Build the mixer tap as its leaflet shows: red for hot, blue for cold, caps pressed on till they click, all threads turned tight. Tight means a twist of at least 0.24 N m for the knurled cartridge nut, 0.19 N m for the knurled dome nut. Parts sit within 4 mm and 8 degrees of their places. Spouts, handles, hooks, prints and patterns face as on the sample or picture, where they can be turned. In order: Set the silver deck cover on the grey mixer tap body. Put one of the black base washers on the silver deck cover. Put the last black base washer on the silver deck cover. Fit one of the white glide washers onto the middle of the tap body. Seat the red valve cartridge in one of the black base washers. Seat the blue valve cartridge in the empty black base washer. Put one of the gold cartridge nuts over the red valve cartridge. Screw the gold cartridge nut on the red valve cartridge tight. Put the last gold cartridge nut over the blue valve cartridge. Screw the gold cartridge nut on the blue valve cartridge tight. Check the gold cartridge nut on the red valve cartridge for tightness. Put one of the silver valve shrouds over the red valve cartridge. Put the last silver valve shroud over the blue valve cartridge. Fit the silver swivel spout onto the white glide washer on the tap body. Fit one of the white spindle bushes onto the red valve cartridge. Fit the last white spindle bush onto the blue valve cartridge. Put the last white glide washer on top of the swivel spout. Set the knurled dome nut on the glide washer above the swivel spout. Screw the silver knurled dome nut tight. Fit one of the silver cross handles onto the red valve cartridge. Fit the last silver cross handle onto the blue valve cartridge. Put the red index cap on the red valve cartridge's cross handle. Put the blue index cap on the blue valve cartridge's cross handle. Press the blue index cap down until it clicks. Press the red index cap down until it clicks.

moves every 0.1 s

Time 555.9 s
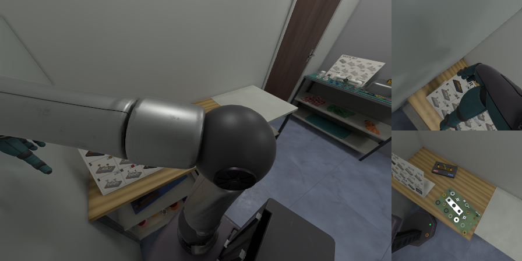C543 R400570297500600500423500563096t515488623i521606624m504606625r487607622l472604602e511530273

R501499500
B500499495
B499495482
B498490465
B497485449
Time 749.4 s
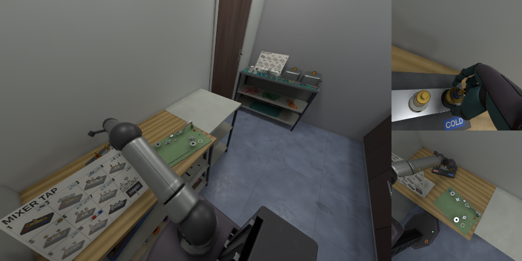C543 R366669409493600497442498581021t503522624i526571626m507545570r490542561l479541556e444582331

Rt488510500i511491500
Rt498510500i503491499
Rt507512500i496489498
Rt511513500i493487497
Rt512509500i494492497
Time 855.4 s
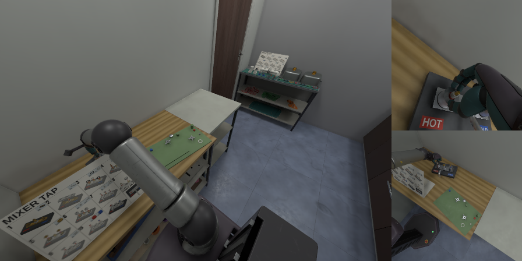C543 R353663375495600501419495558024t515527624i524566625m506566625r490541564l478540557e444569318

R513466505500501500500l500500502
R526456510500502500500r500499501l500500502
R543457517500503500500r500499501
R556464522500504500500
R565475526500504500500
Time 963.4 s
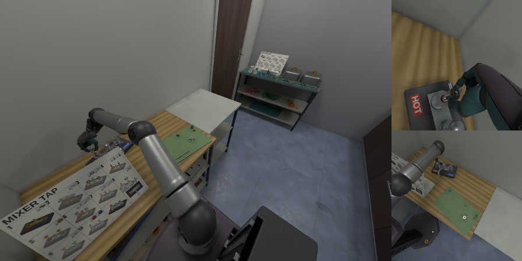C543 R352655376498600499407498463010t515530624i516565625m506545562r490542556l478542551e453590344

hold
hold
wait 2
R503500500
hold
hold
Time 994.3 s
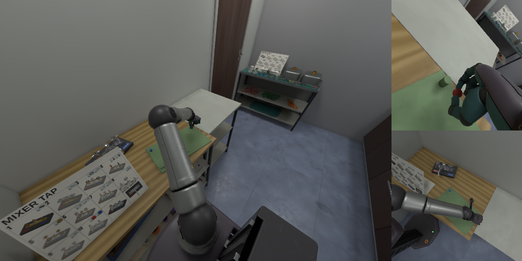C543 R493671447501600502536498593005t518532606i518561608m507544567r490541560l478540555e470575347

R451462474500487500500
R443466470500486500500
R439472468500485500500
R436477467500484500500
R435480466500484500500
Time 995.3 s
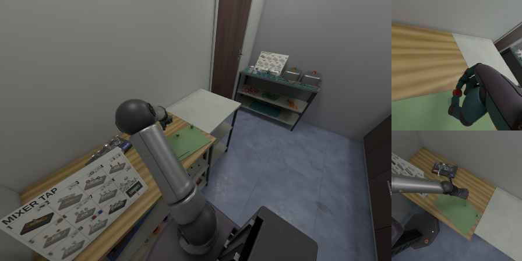C543 R447655424500600502496498600005t518532606i518561608m507544567r490541560l478540555e463556324

R434490466500484501500
R435490466500484501500
R434492465500484501500
R434493465500484500500
R434494465500483500500
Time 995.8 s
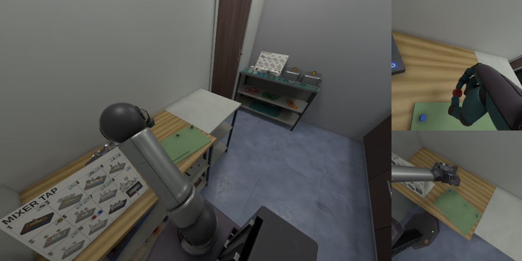C543 R421652411500600502475498597005t518532606i518561608m507544567r490541560l478540555e459553315

R434495465500483500500
R434496465500484501500
R434496466500484501500
R434498465500484500500
R434499466500484500500
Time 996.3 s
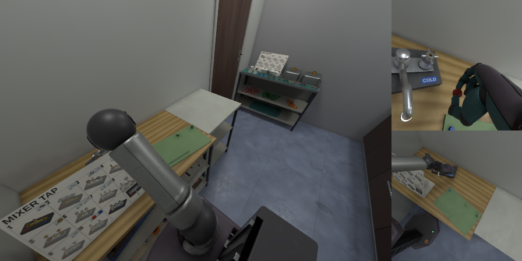C543 R395651398499600502454498589005t518532606i518561608m507544567r490541560l478540555e454554310

R434501465499484500500
R434502466500484501500
R434504466500484501500
R434507466500484501500
R435511466500484500500
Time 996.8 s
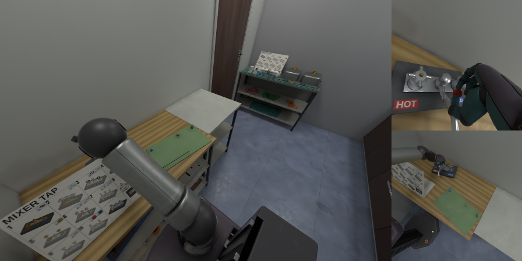C543 R369652385499600501436498577005t518532606i518561608m507544567r490541560l478540555e447560309

R439516468500484500500
R452519474500487500500
R468519482500491501500
R484514491
hold
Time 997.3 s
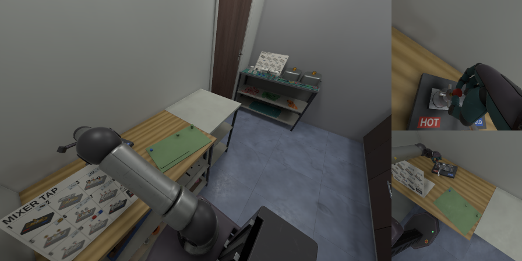C543 R353659376499600501426498567005t518532606i518561608m507544567r490541560l478540555e440569311

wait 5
R502499501
hold
hold
R502501501
R503504501
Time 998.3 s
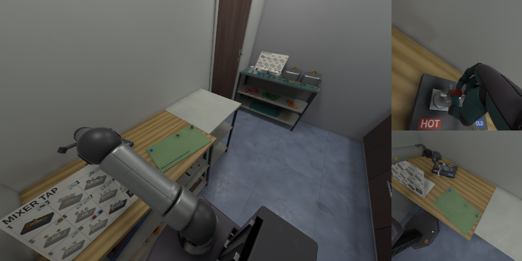C543 R353660377498600501426498567005t518532606i518561608m507544567r490541560l478540555e439569311

hold
hold
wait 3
R501500500
R500501500
R500503500
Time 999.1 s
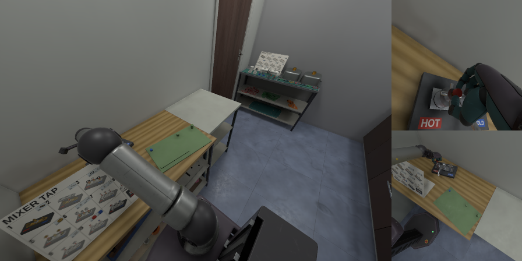C543 R353661377499600501426498567005t518532606i518561608m507544567r490541560l478540555e439570311

R501505500
R501507500
R502506500
hold
hold
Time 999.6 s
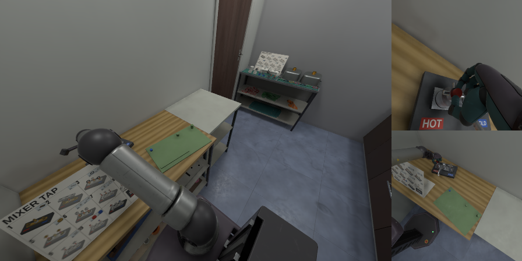C543 R353663377499600501426498567005t518532606i518561608m507544567r490541560l478540555e438571312

hold
Rt499500500
R501500500i500499500
Rt500499500i500501500
Rt500497501i499503500
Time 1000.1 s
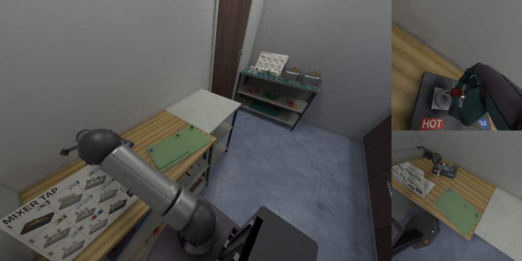C543 R353663377498600501426498567006t518531607i518561608m507544567r490541560l478540555e438571312

Rt500495500i499505500
Rt499493500i499509500m500500503r500500502l500500502
Rt499493500i499507500m500500505
Rt500497500i500503499m500500505r500500503l500500502
R502497500t500501500i500499500l500500502
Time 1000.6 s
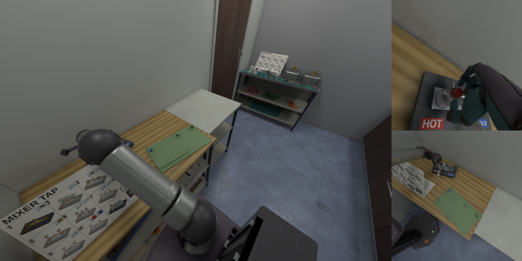C543 R353664377499600501426498567019t517523607i517570608m507544572r490541563l478540557e438571312

R502489500500499500500i500499500m500500502r500500502
R505481502r500500502
R520471507500495500500l501500501
R539467513499492500500r500499501
R556471519499489500500r500499501l500499501
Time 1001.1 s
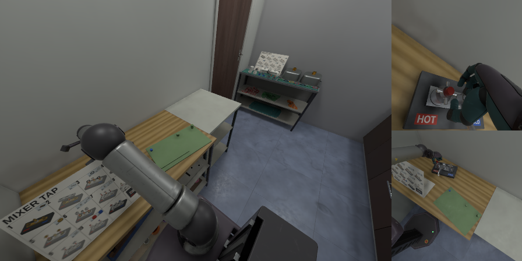C543 R357657378499600501423498564016t517525607i517569608m507544574r490541565l479540559e444566314

R567480522499487500500l500499501
R571491522500486500500
R573498523500486500500
R573505523500486500500e563489537
R573510523500486500500
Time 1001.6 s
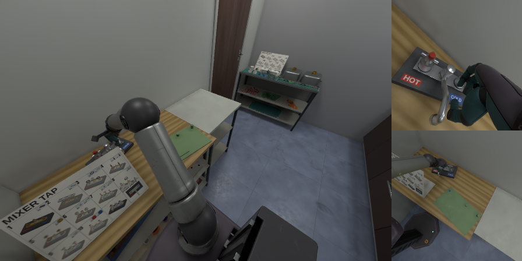C543 R381653386499600501414499551016t517525607i517569608m507544574r490540566l479539559e468555327

R572516523500486500500
R571520523500486500500
R569527522500486500500
R565533521500487500500
R559542519499487500500
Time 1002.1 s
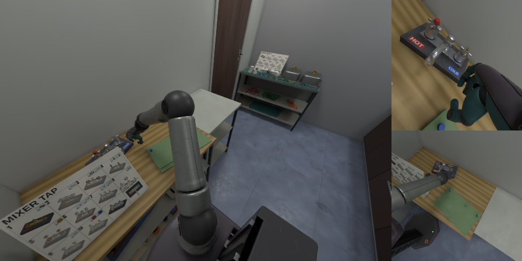C543 R411662396499600501405499532016t517525607i517569608m507544574r490540566l479539560e491559342

R551548516499488501500
R536546511500491501500
R522538506500494500500
R510524502
hold
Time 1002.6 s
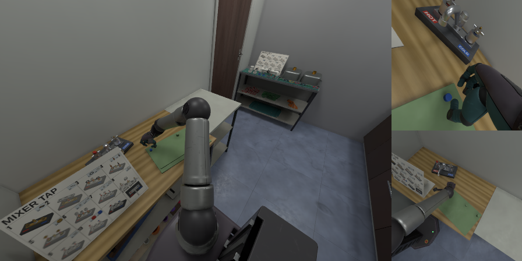C543 R421676399499600500402499521016t517525607i517569608m507544574r490540566l479539560e501570351

hold
hold
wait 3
R500499498
R499499498
hold
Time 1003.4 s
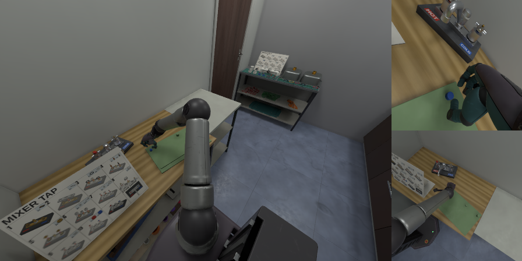C543 R422678399499600500402499520016t517525607i517569608m507544574r490540566l479539560e501571352

hold
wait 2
R501503499
R501508499501500501500
R501516499
R501521499
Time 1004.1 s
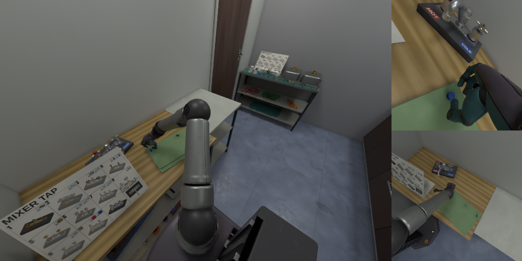C543 R424681400499600501402498521016t517525607i517569608m507544574r490540566l479539560e504573354

R501522499
R501517500
R501511499
hold
R501501499
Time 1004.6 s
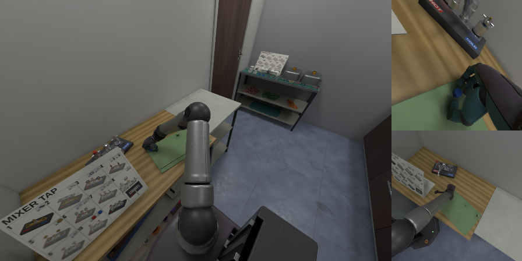C543 R422687399498600501402498520016t517525607i517569608m507544574r490540566l479539560e502577355

hold
hold
Rt501505500i501495500
hold
Ri501495500
Ri500495500
